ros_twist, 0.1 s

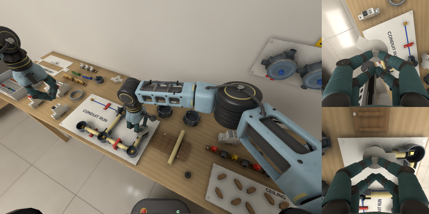R 443 100 932, 0 0 -100, -90 43 0, 8, tips 19 -13 130, 19 11 131, -19 6 130, -19 -4 130. L 502 443 1073, 0 1 -100, 68 -73 -1, 7, tips 19 12 130, 19 -11 131, -19 -4 130, -19 6 130. Base. Head 0 52. Camera 129 3 1474, 61 0 -79, 0 -100 0

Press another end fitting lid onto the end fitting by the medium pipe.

right_twist: {linear: {x: 0.003, y: 0.000, z: -0.008}, angular: {x: -0.10, y: 0.01, z: 0.00}}
right_gripper: {position: 0.000}
right_thumb: {thumb_x: 0.000, thumb_y: 0.000, thumb_z: 0.000}
right_index: {index_x: 0.000, index_y: 0.000, index_z: 0.000}
right_middle: {middle_x: 0.000, middle_y: 0.000, middle_z: 0.000}
right_ring: {ring_x: 0.000, ring_y: 0.000, ring_z: 0.000}
left_twist: {linear: {x: 0.000, y: 0.000, z: 0.000}, angular: {x: 0.00, y: 0.00, z: 0.00}}
left_gripper: {position: 0.000}
left_thumb: {thumb_x: 0.000, thumb_y: 0.000, thumb_z: 0.000}
left_index: {index_x: 0.000, index_y: 0.000, index_z: 0.000}
left_middle: {middle_x: 0.000, middle_y: 0.000, middle_z: 0.000}
left_ring: {ring_x: 0.000, ring_y: 0.000, ring_z: 0.000}
cmd_vel: {linear: {x: 0.000, y: 0.000}, angular: {z: 0.00}}
head: {pan: 0.00, tilt: 0.00}
